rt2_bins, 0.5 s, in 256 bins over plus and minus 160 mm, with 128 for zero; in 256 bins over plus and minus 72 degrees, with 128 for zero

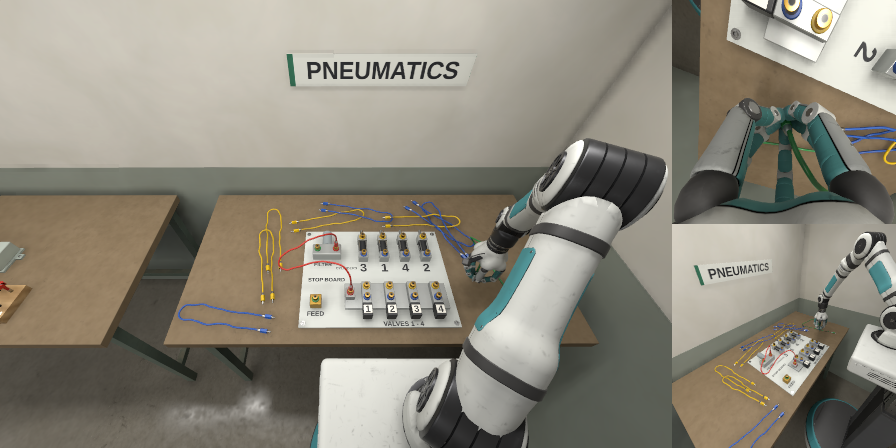R 476 -274 116, -8 5 -100, 85 -53 -10, 10, tips 0 -10 142, 9 -4 146, 10 9 144, -7 14 144, -10 -4 144. Base. Camera 19 185 933, 64 0 -77, 0 -100 0

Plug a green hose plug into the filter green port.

0 148 220 152 125 122 132 255 128 126 129 129 128 128 128 128 128 127 128 129 127 127 129 128 128 128
